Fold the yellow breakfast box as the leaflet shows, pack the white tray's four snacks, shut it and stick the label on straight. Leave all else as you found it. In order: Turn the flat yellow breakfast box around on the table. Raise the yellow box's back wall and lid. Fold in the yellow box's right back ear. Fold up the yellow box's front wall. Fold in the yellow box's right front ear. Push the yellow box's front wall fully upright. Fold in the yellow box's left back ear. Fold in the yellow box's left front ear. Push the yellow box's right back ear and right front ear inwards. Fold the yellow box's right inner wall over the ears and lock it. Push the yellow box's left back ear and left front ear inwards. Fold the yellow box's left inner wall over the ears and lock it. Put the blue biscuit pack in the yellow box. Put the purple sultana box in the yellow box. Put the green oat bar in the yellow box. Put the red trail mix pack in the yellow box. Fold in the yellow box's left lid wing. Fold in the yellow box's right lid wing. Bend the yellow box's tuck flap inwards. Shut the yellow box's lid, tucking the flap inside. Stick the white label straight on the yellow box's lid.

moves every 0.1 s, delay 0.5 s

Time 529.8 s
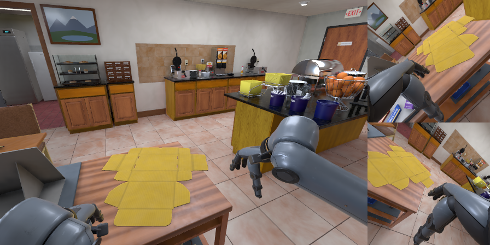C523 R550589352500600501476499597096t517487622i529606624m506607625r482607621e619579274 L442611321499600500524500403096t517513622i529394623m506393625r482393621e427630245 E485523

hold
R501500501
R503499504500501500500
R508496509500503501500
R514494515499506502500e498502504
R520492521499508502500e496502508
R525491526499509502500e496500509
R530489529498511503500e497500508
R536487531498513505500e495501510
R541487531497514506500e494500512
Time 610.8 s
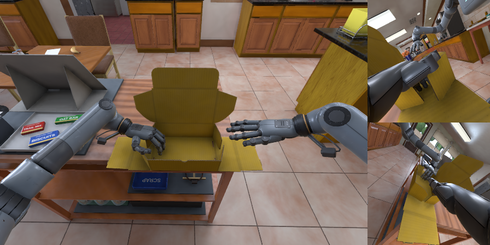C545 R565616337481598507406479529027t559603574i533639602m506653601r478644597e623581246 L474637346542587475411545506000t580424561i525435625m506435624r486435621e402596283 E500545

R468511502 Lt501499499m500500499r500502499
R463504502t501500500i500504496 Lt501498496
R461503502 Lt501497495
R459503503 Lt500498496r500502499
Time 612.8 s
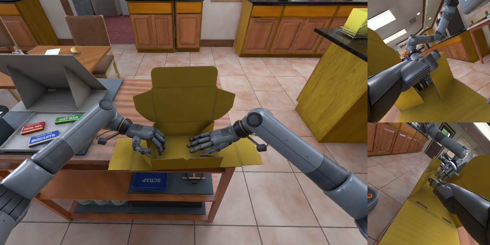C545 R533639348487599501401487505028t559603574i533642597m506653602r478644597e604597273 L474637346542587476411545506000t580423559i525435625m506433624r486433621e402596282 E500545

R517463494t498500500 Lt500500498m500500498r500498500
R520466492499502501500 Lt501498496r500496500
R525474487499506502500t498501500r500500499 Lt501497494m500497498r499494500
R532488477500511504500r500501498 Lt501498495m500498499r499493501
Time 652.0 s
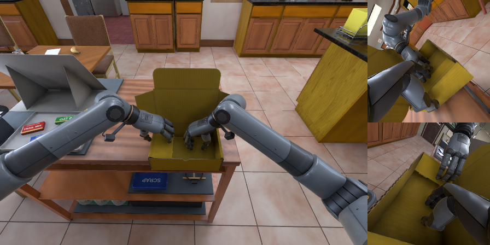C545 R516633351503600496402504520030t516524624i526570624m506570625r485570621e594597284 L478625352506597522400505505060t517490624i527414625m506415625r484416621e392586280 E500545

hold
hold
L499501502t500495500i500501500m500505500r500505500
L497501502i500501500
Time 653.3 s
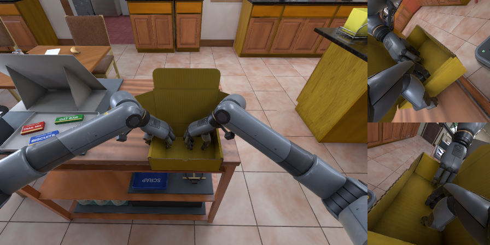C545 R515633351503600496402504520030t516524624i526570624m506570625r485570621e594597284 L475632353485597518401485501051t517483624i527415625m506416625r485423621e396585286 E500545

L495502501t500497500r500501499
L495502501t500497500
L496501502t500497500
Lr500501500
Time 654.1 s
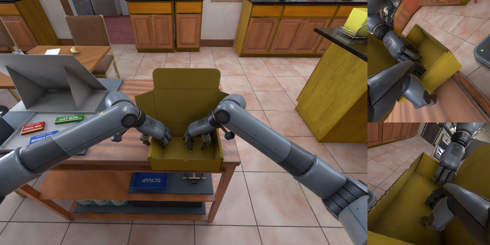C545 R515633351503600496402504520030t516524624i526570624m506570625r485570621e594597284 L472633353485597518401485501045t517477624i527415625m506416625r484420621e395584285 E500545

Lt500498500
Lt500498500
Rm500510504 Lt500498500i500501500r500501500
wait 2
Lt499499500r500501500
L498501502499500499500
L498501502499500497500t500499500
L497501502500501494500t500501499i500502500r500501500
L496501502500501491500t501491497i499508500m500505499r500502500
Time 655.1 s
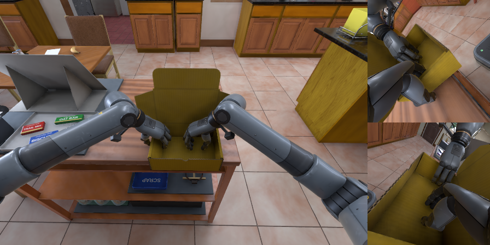C545 R515633351503600496402504520030t516524624i526570624m506570625r485570621e594597284 L472633353485597518401485501040t517471624i527414625m506415625r484419621e395584285 E500545

L495501502499501489500t502479492i499515499m500508498r500504499
L495500502500502489500t503472488i498520498m500511498r500505499
L495500502500502489500t503479491r500505499
L495500502500502488500i499519497m500510498r500505500
L495499502500502490500t502485494i499519497m500510498r500505500
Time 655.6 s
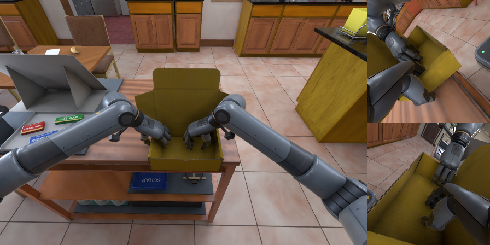C545 R515633351503600496402504520030t516524624i526570624m506570625r485570621e594597284 L472633353490598518401489502039t517470623i527414625m506415625r484419621e394585283 E500545

L497498502500501492500t502486494i499518497m500510498r500505499
L498497502500501494500t502486494m500508498r500506499
L500497501t502486494i499515497m500507499r500506499
L500497501500500499500t503485493m500507498r500504500
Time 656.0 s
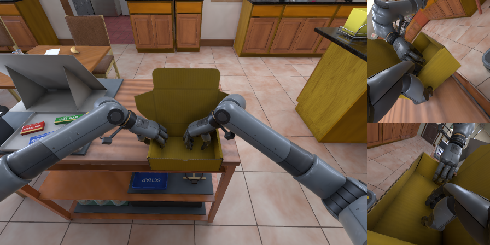C545 R515633351503600496402504520030t516524624i526570624m506570625r485570621e594597284 L471633353505598517400505504020t518456618i527419625m506420624r485421621e392587279 E500545

Lt503484493m500506499r500504500
Lt503483492i499512497m500506499
Lt503483492i499512497r500504499
Lt503482491i499512497m500506499r500504499
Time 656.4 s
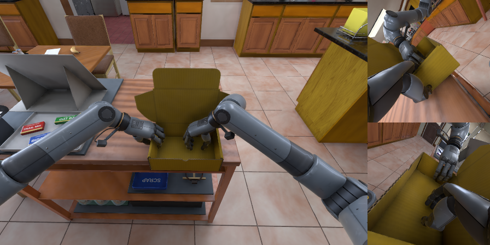C545 R515633351503600496402504520030t516524624i526570624m506570625r485570621e594597283 L470633353517597517402516507008t518452618i526428624m506427623r485427620e391589276 E500545

hold
L500498502
L499498502500501497500t504481490i499513496m500506498
hold
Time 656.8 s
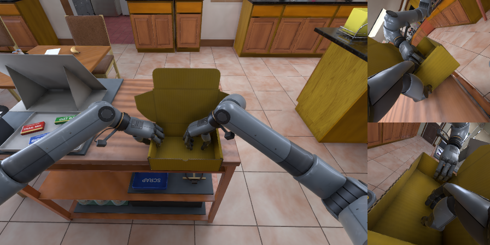C545 R515633351503600496402504520030t516524624i526570624m506570625r485570621e594597284 L470633353516597517401515506004t517451619i526431624m506430623r485430621e391588276 E500545

L498498502500501496500
L497498502
Rm500509504 L497498502500501496500
Rm500508504 L497498501500501496500
L497498501
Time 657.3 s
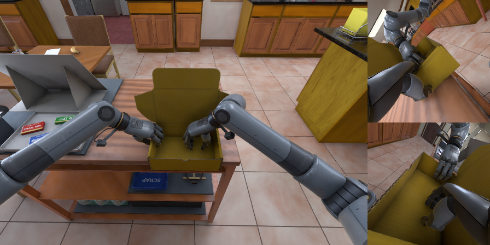C545 R515633351503600496402504520030t516524624i526570624m506571625r485570621e594597284 L469633353516597516401516506003t517451619i526431624m506431624r485430620e391588276 E500545

Rm500506503 L497498501500501496500
hold
Rm500505503
Rm500504503
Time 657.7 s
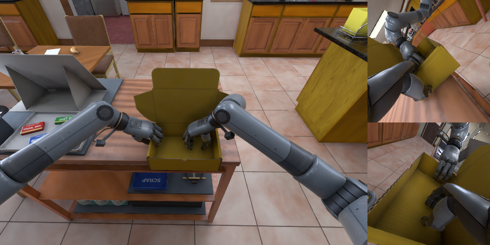C545 R515633351502600496402503520031t516524624i526570624m506572625r485570621e594597284 L469633353518597516402517506004t517451619i526431624m506431624r485430620e391589276 E500545

hold
Rm500503503 L499498501500500499500
Rm500502502 L500498501500500501500
L502498501500500505500
Rm500502502 L505499501500499508500
L507499501500498510500
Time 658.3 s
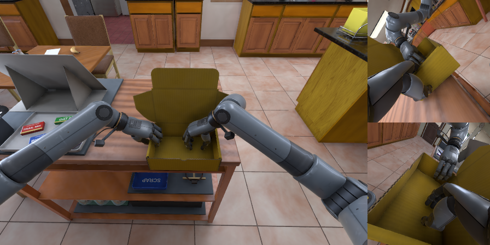C545 R515633351502600496402503520031t516524624i526570624m506573625r485570621e594597284 L468633353518597516402517506004t517451619i526432624m506431624r485430620e391589276 E500545

Rm500502503 L507500501500498511500
L508501501501498512500
L509501501500498512500t505479489i500512497r499503500
R505510499 L509502501500499509500
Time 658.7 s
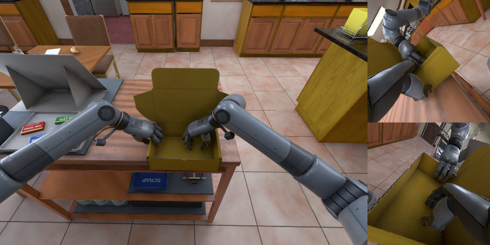C545 R515633351502600496402503520030t516524624i526570624m506572625r485570621e594597284 L469633353512598516401512506003t517451619i526431624m506430624r485430620e391587277 E500545

Rm500504502 L508502501500499506500
L506503501500499504500t505477487i500510498r499502500
Rm500505502 L504503501
R502509499 L502503500i500510498r499502500
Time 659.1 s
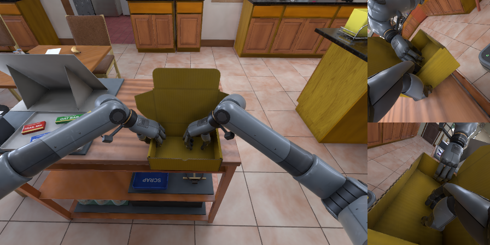C545 R515633351503600496402503520029t516524624i526570624m506570625r485570621e595597284 L470632353493598518400493502004t517452620i525432623m506431623r485431620e394584283 E500545

Rm500506503 Lt505476486i500510497r499502500
L503503501500500500500i500510497r499502500
L503503500503500499500i500510497r499503500
L503503500508500499500i500510498m500504499r499503499
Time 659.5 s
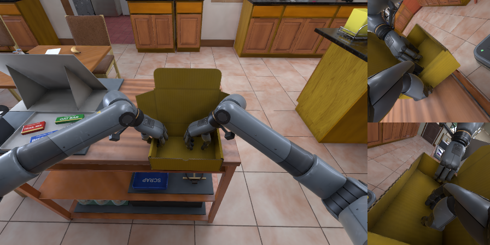C545 R516633351503600496402504520029t516524624i526570624m506569624r485570621e595597284 L471632353485597518401485501005t517453621i525433623m506432623r486432620e395584285 E500545

Rm500507503 L503502500514500499500
L503502499518501498500
R502509499m500507504 L503502500520501497500
L503501500520501497500i500510497m500505498r499503499
L503501500517500498500i500510497r499503499
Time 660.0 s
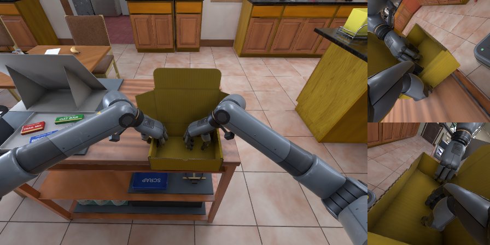C545 R515633351503600496402504520029t516524624i526570624m506569624r485570621e595597284 L471632353485597520401485500004t517453621i525433624m506432623r486432621e394584284 E500545

Rm500508504 L503500501513500499500i500510497r499503499
Rm500509504 L503499502508500499500t505476486i500509498r499503499
L503499502i500509498r499503499
R503509499m500510504 L504499502i500509498r499503499
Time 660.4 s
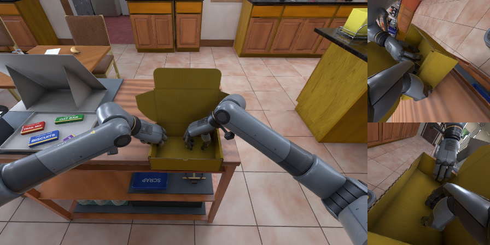C545 R516633351503600496402504520029t516524624i526570624m506569624r485570621e594597284 L471632353489588545401489498005t517453620i525432624m506431624r485431621e388587273 E500545

Li500510498r499503499
Lt505479489i500508498r499502500
Rm500511504 L503500502503501500500t504484492i501505499m500503499r499502500
L503502502504500499500t504487494i501503500m500502500r499501500
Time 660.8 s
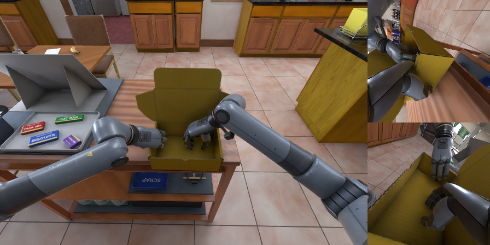C545 R515633351503600496402504520029t516524624i526570624m506568624r485570621e594597284 L471632353491581558400491497004t517453620i525432623m506431624r485431621e387589268 E500545

Rm500511504 L503506502506500499500t503489495i501502500m500501500r499501500
Rm500511504 L503509501508500500500t503490495i501501500r499501500
L503512501508500500500t502491496i501501500m500501499r499501500
Rm500511504 L503515501508500500500t500493497i500504499m500502499r500502499
L502518500507500500500r500502499
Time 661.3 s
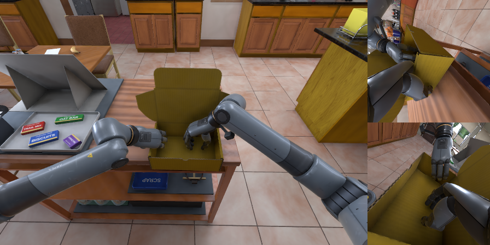C545 R516633351503600496402504520029t516524624i526570624m506569624r485570621e594597284 L471632353491580560400491498005t518453621i525432624m506431624r485431621e387589267 E500545

L501518500506500500500t500493498m500501500
L500518501505501500500i500501500
hold
hold
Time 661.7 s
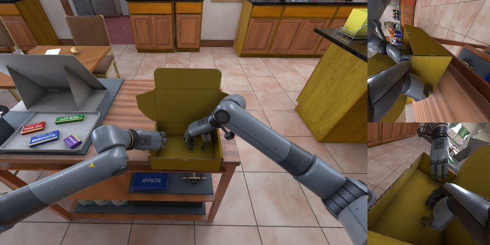C545 R516633352503600496402504520029t516524624i526570624m506570624r485570621e594597284 L472633354492574567400492496007t519455621i525432624m506431624r485431621e387593264 E500545

hold
R500503500 L499515502503501500500t503484493i500503499m500502499r500501500
R500494500 L500513503501502500500t504479490i500506498m500503499
R499477500 L502509504499503500500r500502500
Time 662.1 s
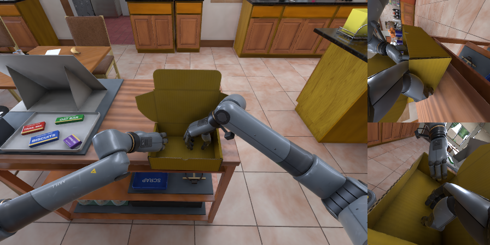C545 R516633352503600496402504520030t516524624i526570624m506571625r485570621e594597284 L472633354491572569400493495008t517458622i525435623m506432623r486433620e388594263 E500545

R500461502m500501500 L502505504497503500500t504480491i499508498m500504499
R501451502m500493497 L502504503497502500500
R504452502500501501500m500491497 L503503503498501500500
R515460501501507503500 L503503503
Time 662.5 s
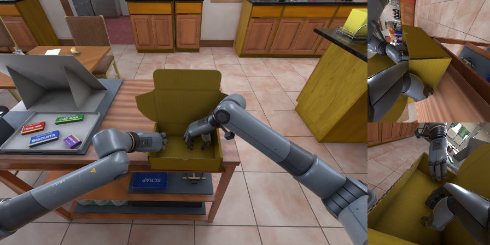C545 R516633351503600496402504520030t516524624i526570624m506571625r485570621e594597284 L472633353491573568400492495007t516458622i525435623m506433623r486433620e387594264 E500545

R528471501503513504500m500496499 L502503506
R542481501505519506500 L502503514
R550487502507523508500e532508456 L502503523
R553491502507524509500 L501503529
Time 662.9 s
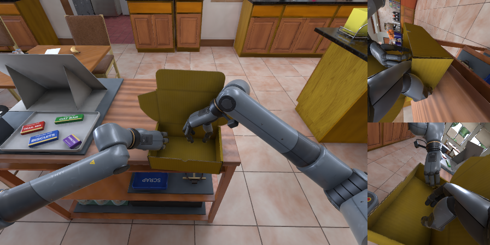C545 R516618350504600494402505520033t516524624i526570624m506577627r485570621e595592287 L473633353493577564400492499005t515455621i525435623m506433623r486433620e387591266 E500545

R552492501507524509500 L501503533
R549492502507523508500 L500503533499499500500
R544493501506521507500 L500503532
R532495501504515505500 L499503532500499500500
